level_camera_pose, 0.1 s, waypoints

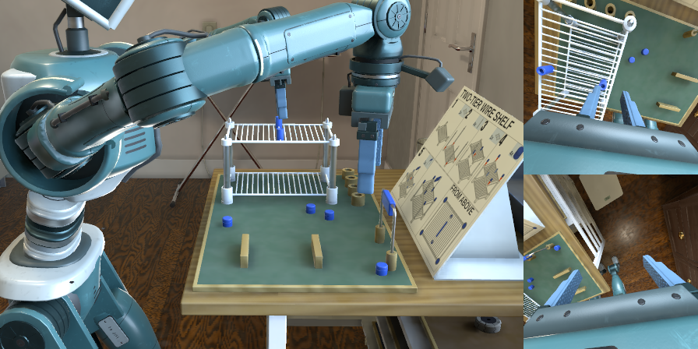R 150 269 808, 0 100 0, -25 0 -97, 110. L 48 331 1427, 10 100 0, 4 0 -100, 36. Base. Camera 573, 0 32 95, 100 0 0
R537567452500600500475500403110 L512583607510600500504500400036 B500500500

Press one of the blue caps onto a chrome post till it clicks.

R538567452500600500475500403110 L514588597521598502510500401036
